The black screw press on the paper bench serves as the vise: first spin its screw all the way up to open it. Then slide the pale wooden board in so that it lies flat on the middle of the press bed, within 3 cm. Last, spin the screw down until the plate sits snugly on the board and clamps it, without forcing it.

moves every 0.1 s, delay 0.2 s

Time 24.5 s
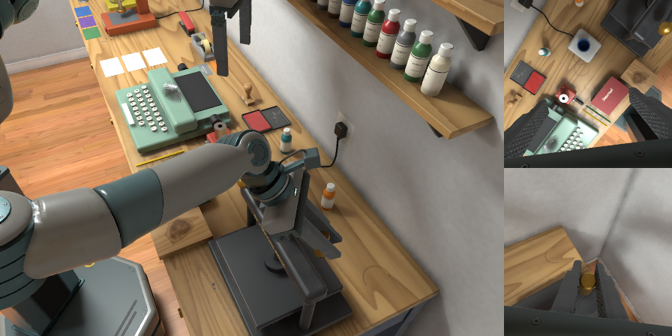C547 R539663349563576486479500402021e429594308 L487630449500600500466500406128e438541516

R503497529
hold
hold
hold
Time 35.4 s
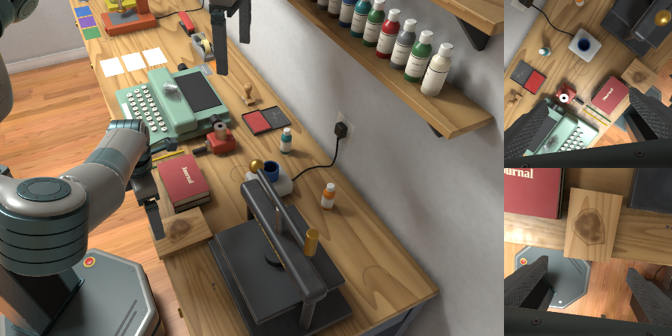C547 R434709394500600500543500410124e431605317 L486630449500600500466500406128e438540516

R498554499
R498549499
R498538499
R499529499
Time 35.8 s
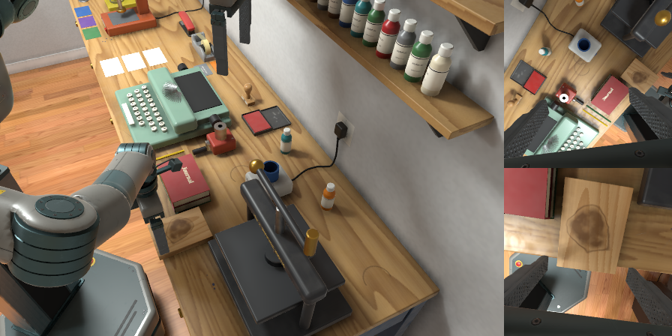C547 R434729394499600500543500409124e429620320 L486630449500600500466500406128e438540516

R499517499
hold
hold
R499499500
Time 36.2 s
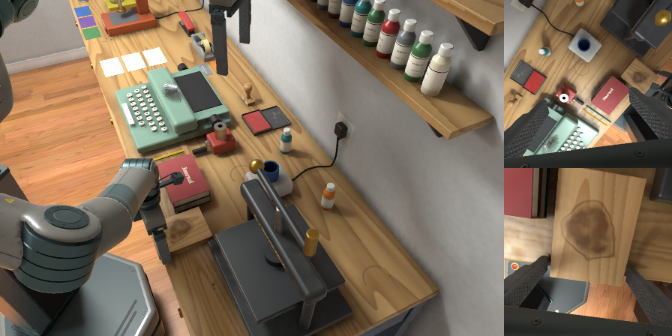C547 R434736394500600500543500410124e427625322 L486630449500600500466500406128e438540516

R499499500500500500460
R499499500500500500460
R499499499500500500460
R499499499500500500490
R499499499500500500490
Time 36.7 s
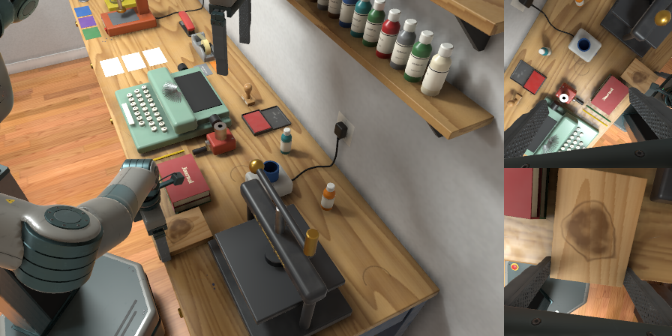C547 R434736394500600500543500410109e427625322 L486630449500600500466500406128e438540516

R499499499500500500490
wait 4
R499491500
R499481499
R500470498
R501465494
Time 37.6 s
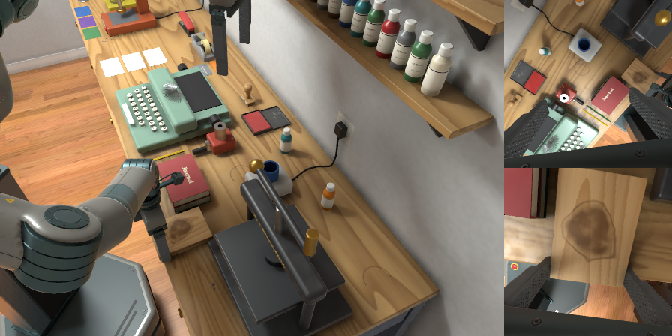C547 R434734394499600500543500410109e428624321 L486630449500600500466500406128e438540516

R501468493
R501475494
R501485496
hold
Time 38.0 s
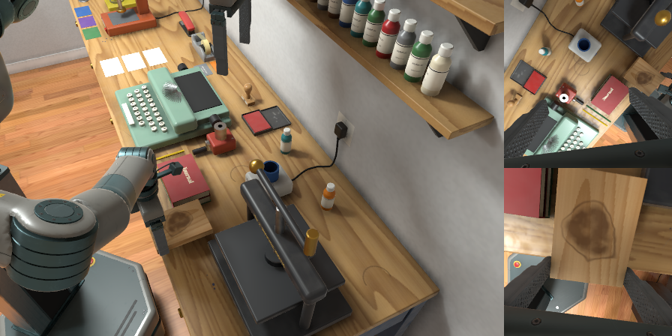C547 R435724392500600500543500410109e429616318 L486630449500600500466500406128e438540516

hold
hold
hold
R503500489501500499500
R509502477
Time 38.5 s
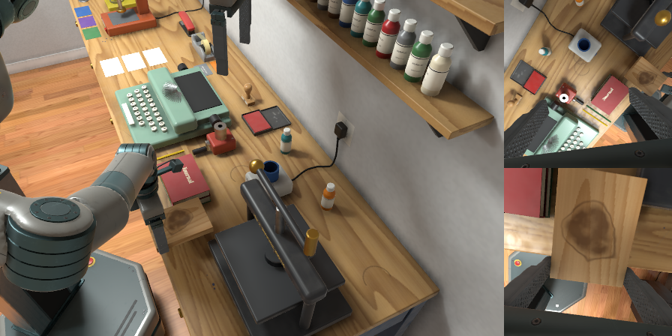C547 R435723392499600500543500410109e429615317 L486630449500600500466500406128e438541516

R517504462
R522505454
R526505448
R528504446
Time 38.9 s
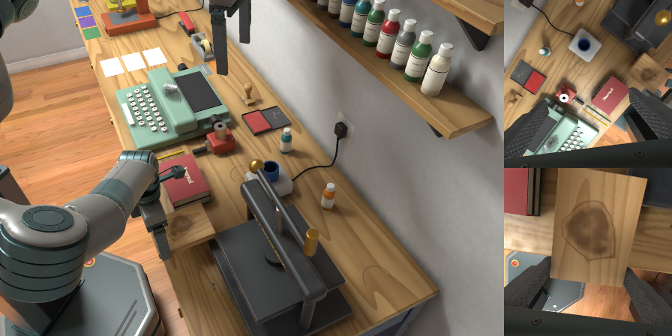C547 R439724384500600500543501410109e427614309 L486630449500600500466500406128e438540516

R529503446
R530502448
R532502454
R535502462
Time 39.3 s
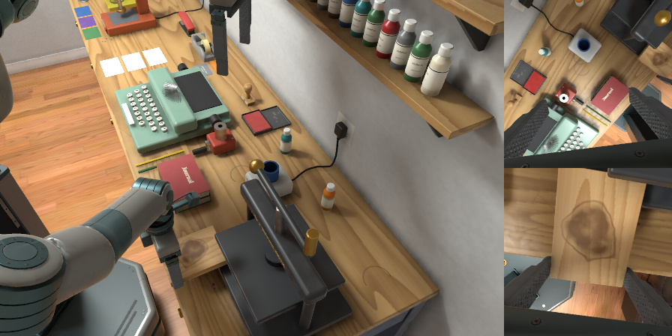C547 R449726366499600501543501410109e423613297 L486630449500600500466500406128e438541517

R537501474
R538501484
R536500493
R534500498499500498500
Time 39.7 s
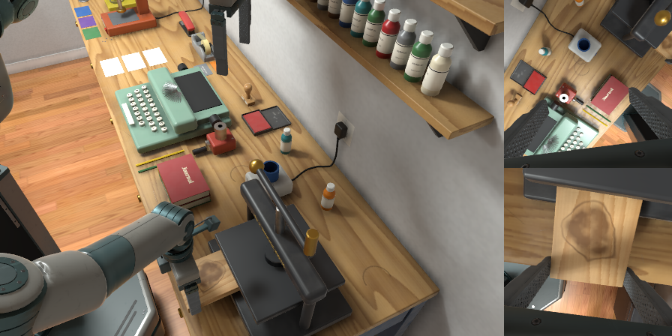C547 R462727354499600501543501410109e421613295 L486630449500600500466500406128e438541517

R533500500
R532500500
R527502499
R520504500
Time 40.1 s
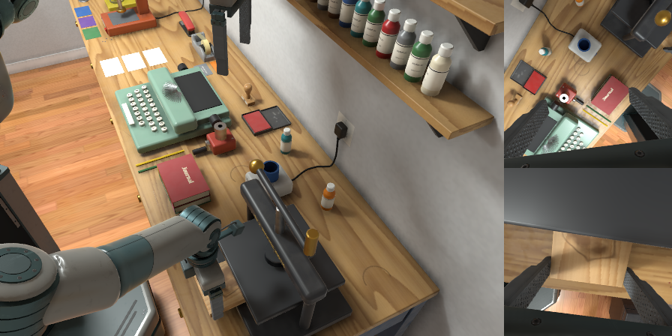C547 R474727353500600500543500410109e424616301 L486630449500600500466500406128e438541517

R511504500
R505501500
hold
hold
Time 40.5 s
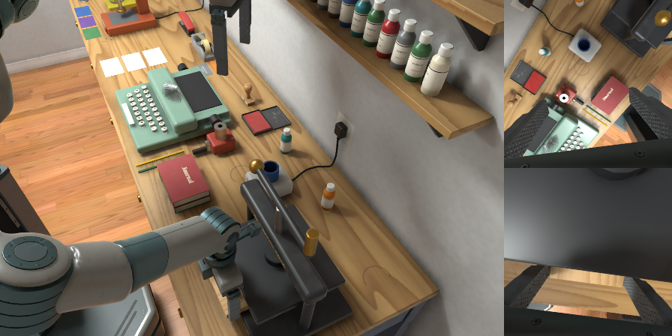C547 R481729353500600500543500410109e425618305 L486630449500600500466500406128e438541517

hold
R499500499500500500515
hold
hold
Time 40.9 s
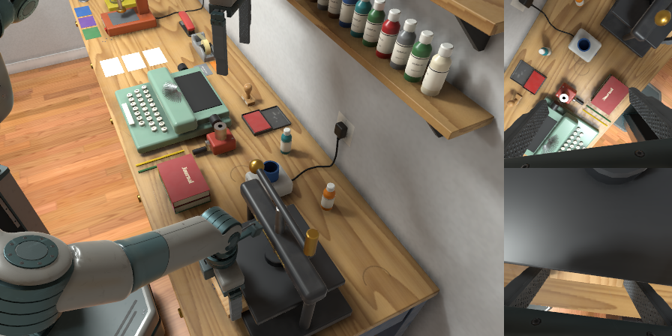C547 R481729353500600500543500410117e425618305 L486630449500600500466500406128e438541517

hold
Re500500502
R497499498502500496500
R495499497504500492500
R491499495507500485500
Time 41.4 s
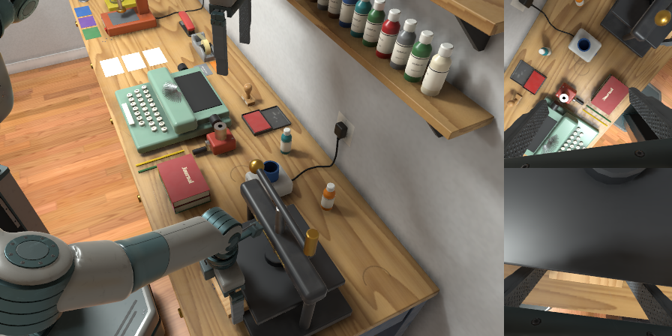C547 R481729353501600500543500410124e425618305 L486630449500600500466500406128e438540517

R488498494509500480500
R485497493511500477500
R484496495513500475500
R484496496513500476500
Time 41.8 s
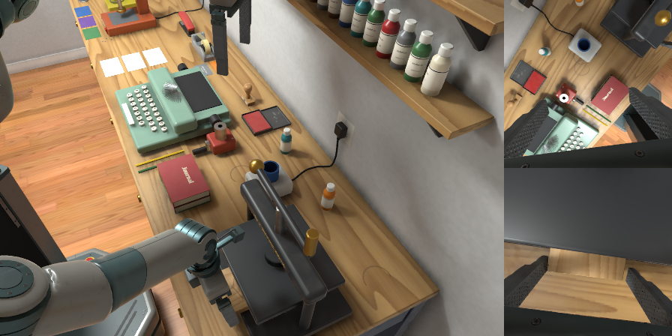C547 R479729351518598507543499410124e421616295 L486630449500600500466500406128e438540517

R485496497512499478500
R489496497510499482500
R492496497507500486500
R496497498504500491500
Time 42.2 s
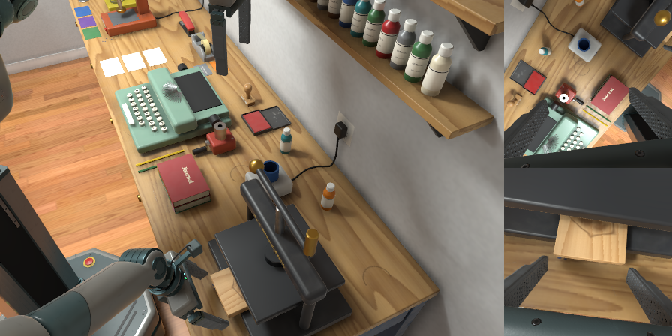C547 R473728350545586522543500410124e404625274 L486630449500600500466500406128e438541517

R498498499502500495460
R499499499501500498460
R499500499500500500463
hold
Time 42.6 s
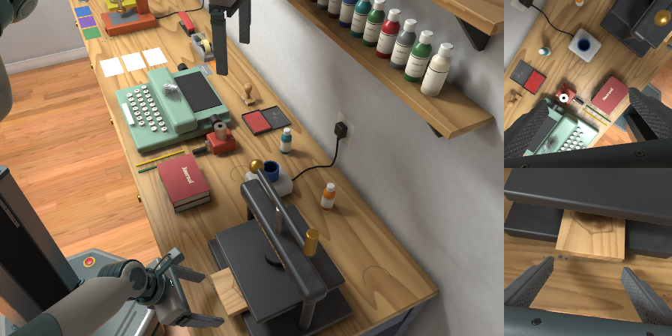C547 R472727349552582525543500410092e398630270 L486630449500600500466500406128e438541517

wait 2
R499499500
R506499503
R514499507
R522498511
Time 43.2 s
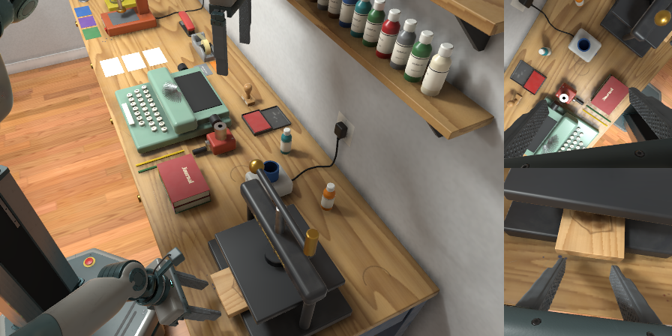C547 R473728349552582524543500410070e398630271 L486630449500600500466500406128e438541517

R526499513
R528499513
R528499513
R526498512
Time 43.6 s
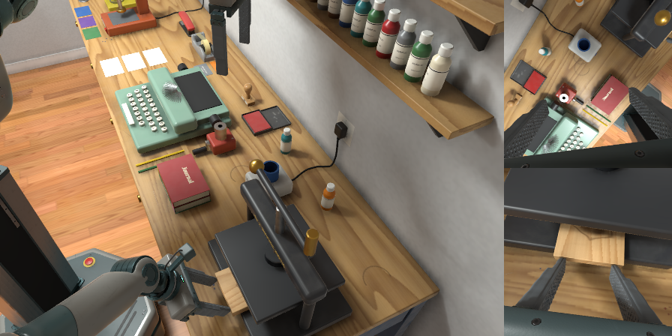C547 R480728353551582525543500410070e405629277 L486630449500600500466500406128e438541517

R522498510
R514498506
hold
R500499501
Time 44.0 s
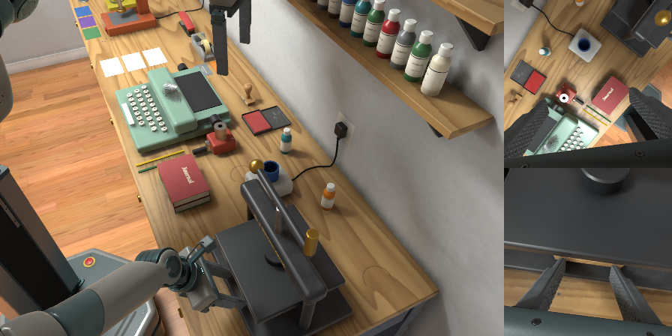C547 R489728357551582525543500410070e410627283 L486630449500600500466500406128e438541517

hold
hold
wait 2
R493499497498500505500
R487499494495500511500
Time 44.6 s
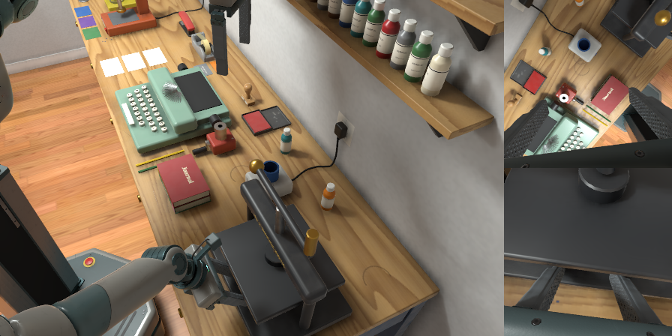C547 R490728357552582524543500410070e410627284 L486630449500600500466500406128e438541517

R479496489491501519500e524465518
R474491485488502525500e525461521
R477471482488506523500e522455517
R485450481490511518500
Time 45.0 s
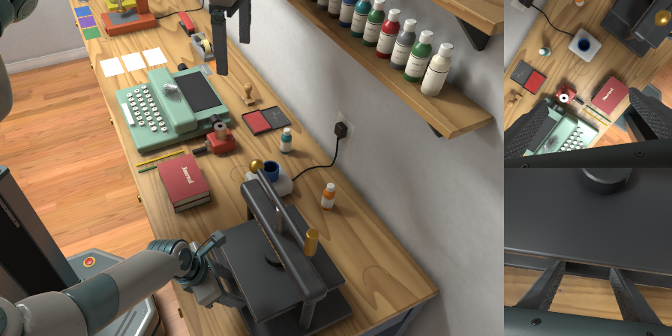C547 R485727354537592517542500409070e416618287 L486630449500600500466500406128e438540517

R496433483493515509500
R505425483495516502494
R512423486498516495500
R518422489500516490493
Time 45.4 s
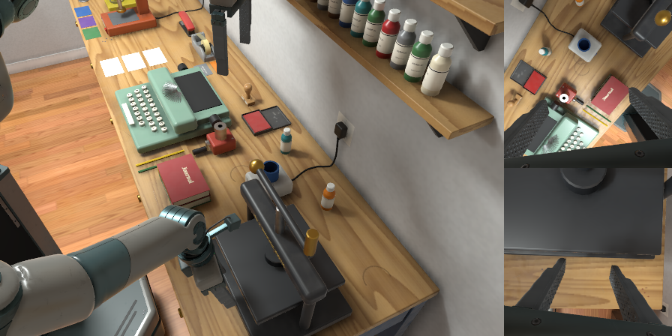C547 R482711349524597505530497405070e420605289 L486630449500600500466500406128e438540517

R522422492501515487500
R524422492501515485500
R524422493501514484500e493459495
R524423493502514483500e493461497
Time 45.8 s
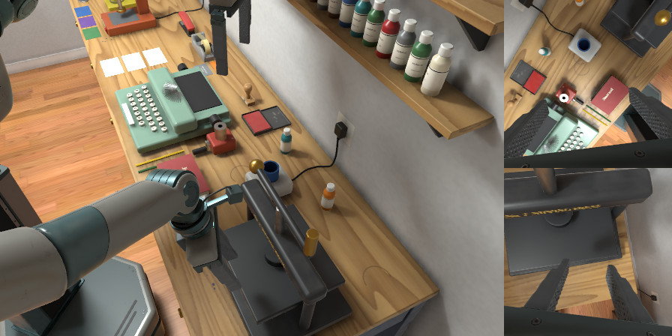C547 R490682345537593498510494401059e417585284 L486630449500600500466500406128e438540517

R526423493502514483500
R530427494502514483500
R539439497502513485500
R546454499502511487500
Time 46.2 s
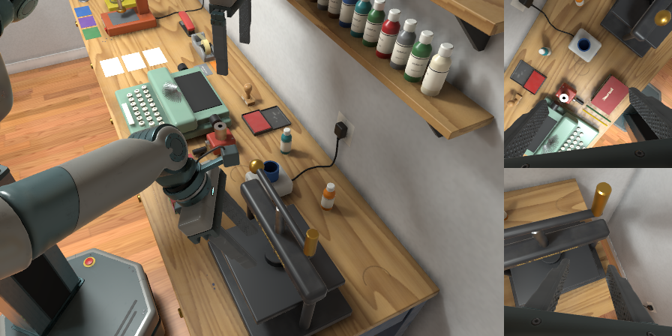C547 R499656343554584492492496400059e415572283 L486630449500600500466500406128e438540517

R544470501501509490500
R534481501500506493500
R519490501500503496500
R507495500
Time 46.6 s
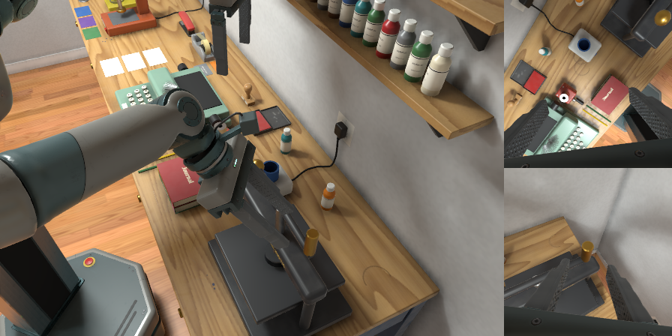C547 R514644343563577487480500402059e418570289 L486630449500600500466500406128e438540517

hold
hold
hold
hold
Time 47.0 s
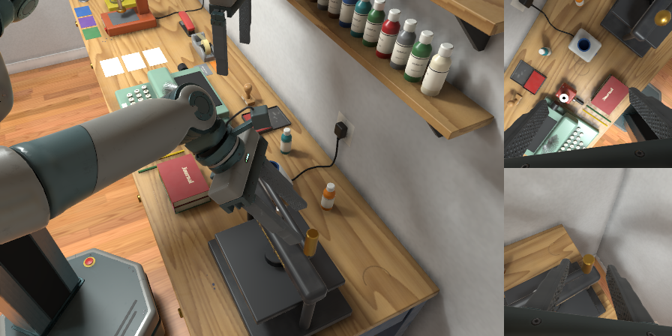C547 R516642344564576486479500402059e419570290 L486630449500600500466500406128e438540517

R505507498500500499494
R512516496500500499485
R519526494
R523530493500500500495
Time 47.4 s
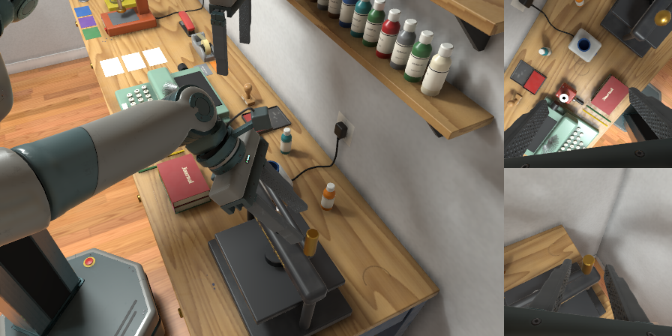C547 R517644343564575486479500402043e419570290 L486630449500600500466500406128e438540517

R521527494
R516521495500500500478
R509512497
hold
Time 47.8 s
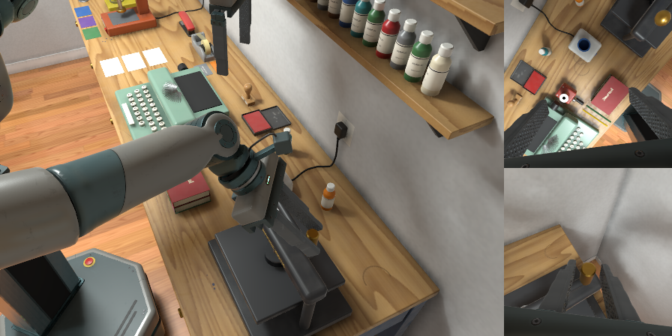C547 R526654342564576487479500402021e422579294 L486630449500600500466500406128e438540517

hold
R500507496
R493507494
R482508491
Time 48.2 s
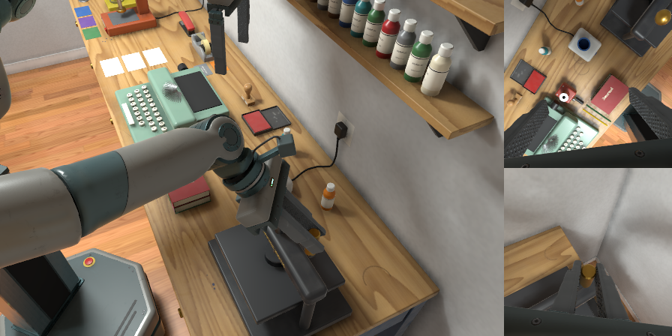C547 R526654342564575486479500402022e423580295 L485630450500600500466500406128e438540516

R464508489
R448507491
R434506501
R427505516e488492483
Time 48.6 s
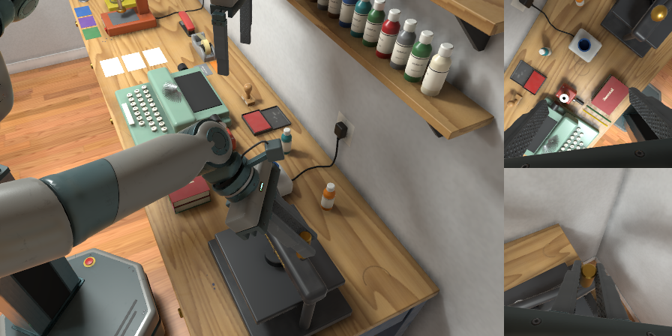C547 R518655339565574486479500402022e419578288 L487630449500600500466500406128e438540516

R429505535
R437504552 L499499501
R453504568
R471504580
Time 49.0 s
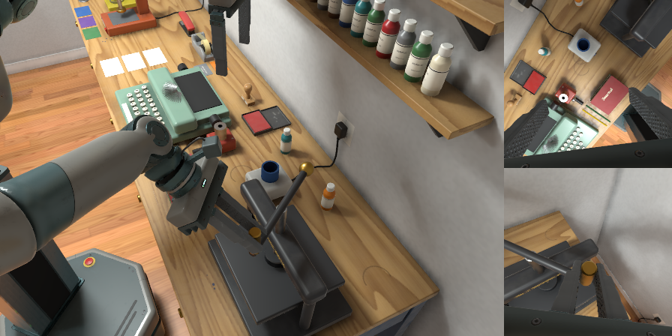C547 R494656346565574485478500403022e417576285 L486630449500600500466500406128e438541517

R494504586
R514503586
R535503578
R549502566
